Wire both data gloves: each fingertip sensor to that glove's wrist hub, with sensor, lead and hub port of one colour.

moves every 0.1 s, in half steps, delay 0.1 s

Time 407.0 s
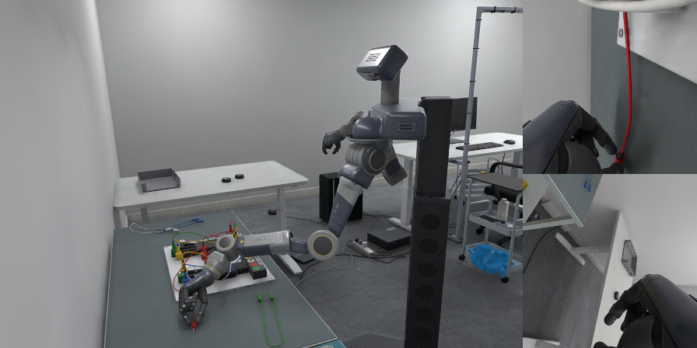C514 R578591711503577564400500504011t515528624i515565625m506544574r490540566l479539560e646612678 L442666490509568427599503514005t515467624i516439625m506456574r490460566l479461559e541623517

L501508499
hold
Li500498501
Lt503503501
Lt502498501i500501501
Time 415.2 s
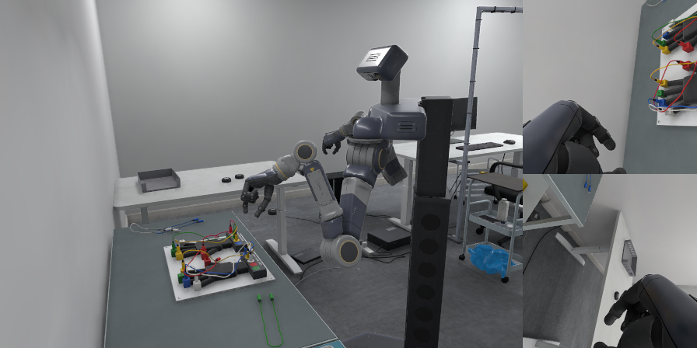C514 R578591711503577564400500504011t515528624i515565625m506544574r490540566l479539560e646612678 L488593517466587465586513451012t515472625i515433626m506456574r490460566l478461559e550620500

L533492459480512502500e539490468
L530494465482510500500e537492472
L527496470484508501500e534492475
L525496475486508499500e531494480
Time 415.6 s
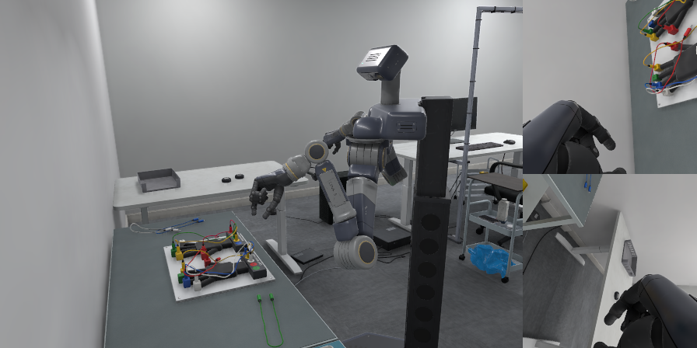C514 R578591711503577564400500504011t515528624i515565625m506544574r490540566l479539560e646612678 L494592508462581455581506442012t515472625i515433626m506456574r490460566l478461559e559618493

L522496480489506499500e526494484
L519498485492504500500e522496488
L515500489493504498500e517498492
L509500492e512496495
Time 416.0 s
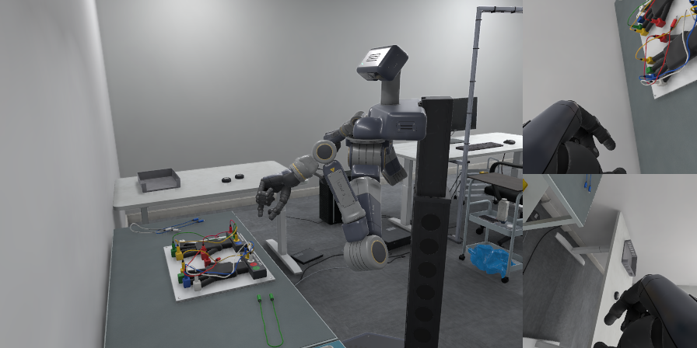C514 R578591711503577564400500504011t515528624i515565625m506544574r490540566l479539560e646612678 L499591504460577450579501438012t515472625i515433626m506456574r490460566l478461559e565617489

L506498495
L503500497500500500500
hold
hold
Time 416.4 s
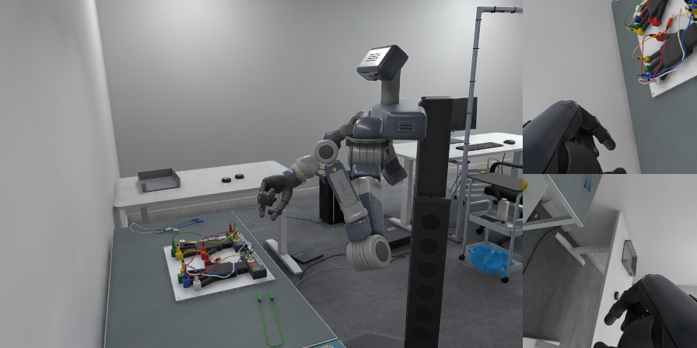C514 R578591711503577564400500504011t515528624i515565625m506544574r490540566l479539560e646612678 L499591503460577450578500438012t515472625i515433626m506456574r490460566l478461559e567617489

hold
hold
hold
L504500499
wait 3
B500502501
B498508505
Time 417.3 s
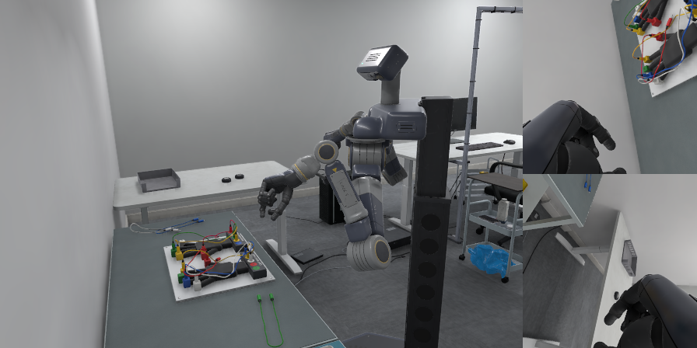C514 R578591711503577564400500504011t515528624i515565625m506544574r490540566l479539560e646612678 L500591503460577450578500438012t515472625i515433626m506456574r490460566l478461559e567617489

B495519512
B493530520
B490540527
B488548532
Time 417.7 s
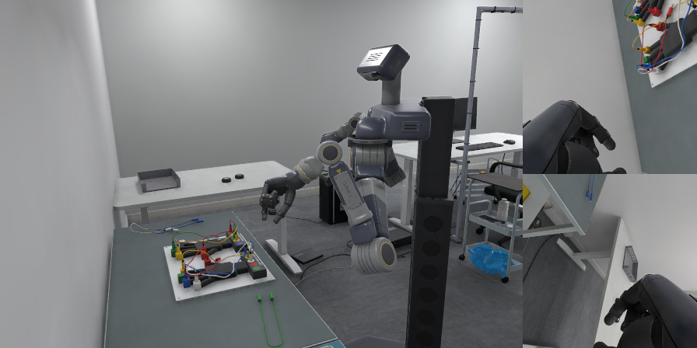C514 R572592703500577564400500501011t515528624i515565625m506544574r490540566l479539560e642612671 L502591493462576448580500441012t515472625i515433626m506456574r490460566l478461559e569617480

B486555536
B485559539
B484562541
B484562541
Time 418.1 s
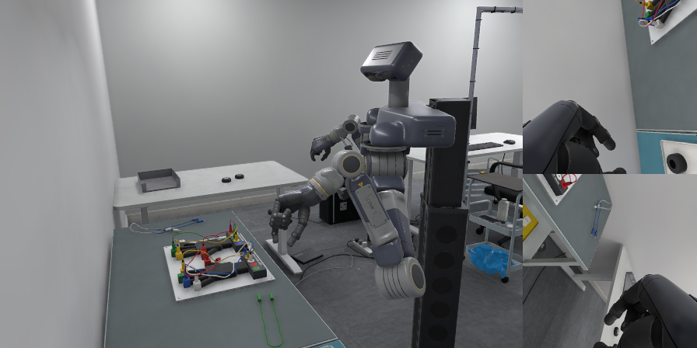C514 R557591673493577564401500490011t515528624i515565625m506544574r490540566l479539560e629612649 L509591455468577445586500450012t515472625i515433626m506456574r490460566l478461559e578617451

B484561541
B485558539
B486553535
B488545530
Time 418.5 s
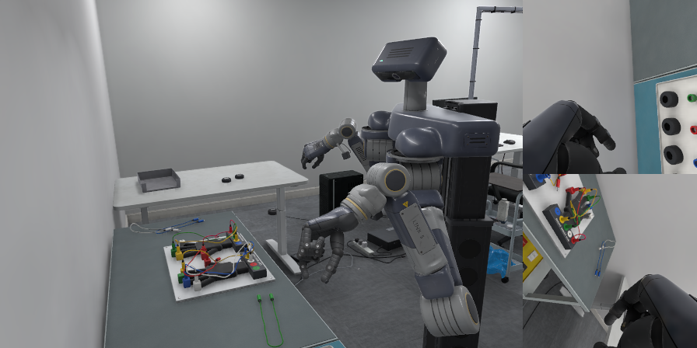C514 R543591636485577563403500477011t515528624i515565625m506544574r490540566l479539560e618612623 L524591415475577441592500461012t515472625i515433626m506456574r490460566l478461559e592617419

B491537524
B494527518
L500496506 B496516511
hold
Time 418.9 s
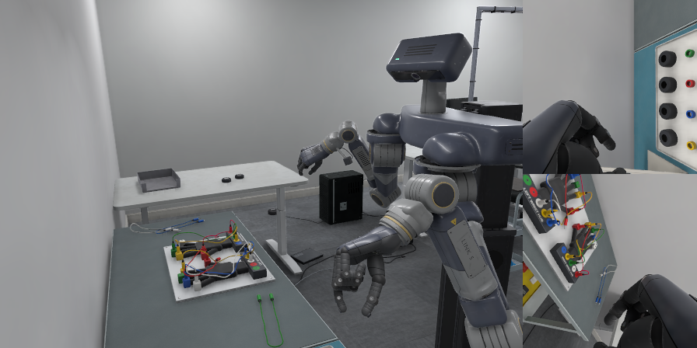C514 R538591613481577561405500470011t515528624i515565625m506544574r490540566l479539560e613612605 L535592390479577440595500468012t515472625i515433626m506456574r490460566l478461559e603617401

hold
hold
hold
hold
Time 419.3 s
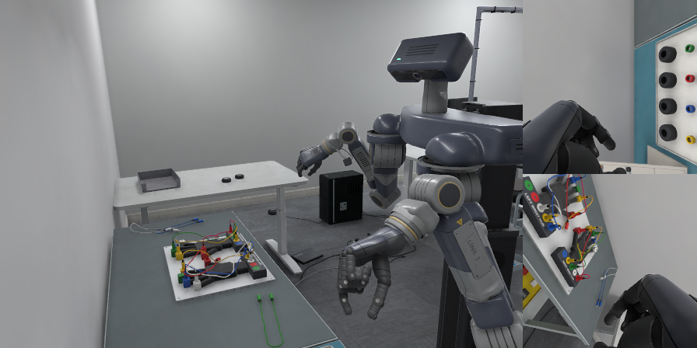C514 R537592612480577561405500469011t515528624i515565625m506544574r490540566l479539560e613612604 L536591390480577439595500469012t515472625i515433626m506456574r490460566l478461559e604617399

hold
hold
hold
R499502501
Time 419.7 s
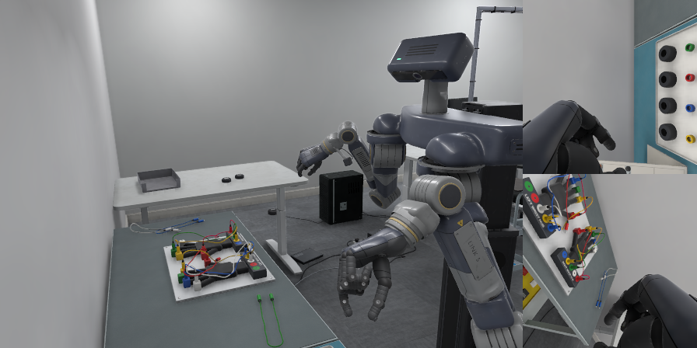C514 R537591611480577561405500469011t515528624i515565625m506544574r490540566l479539560e613612604 L536591389480577439595500469012t515472625i515433626m506456574r490460566l478461559e604617399

R485510495497504500500e475510496
R467520484496508498500e452518492
R447530477496510498500e445516496
R433536474494514500500e445508498
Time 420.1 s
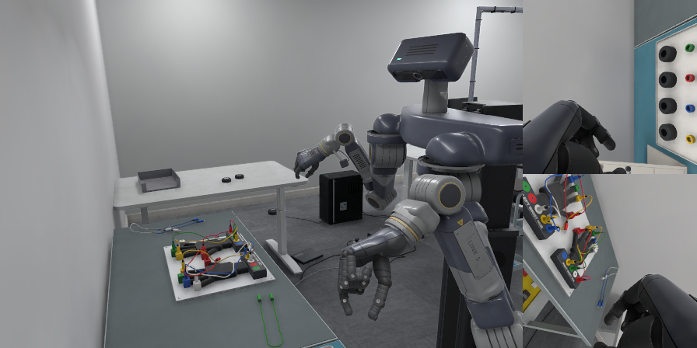C514 R534593611482578560404500471011t515528624i515565625m506544574r490540566l479539560e607614603 L536591389480577439595500469012t515472625i515433626m506456574r490460566l478461559e604617399

R425540470493516498500
R421544469492516500500
R420544467492514500500
R420544467492514500500
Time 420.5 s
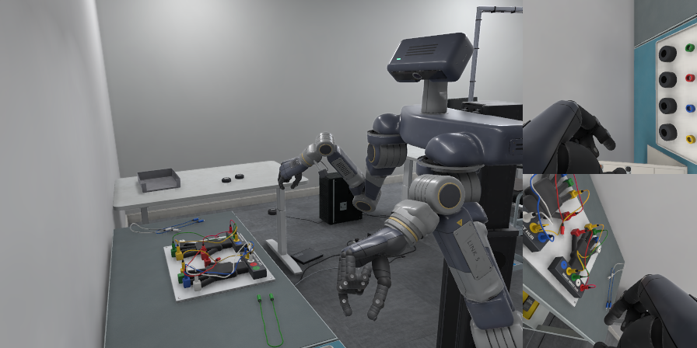C514 R517603604491581557401500483011t515528624i515565625m506544574r490540566l479539560e594615603 L536591389480577439595500469012t515472625i515433626m506456574r490460566l478461559e604617399

R420544467493514501500
R420544467493514501500e438492491
R418544469493514501500e438488491
R420544470493516501500
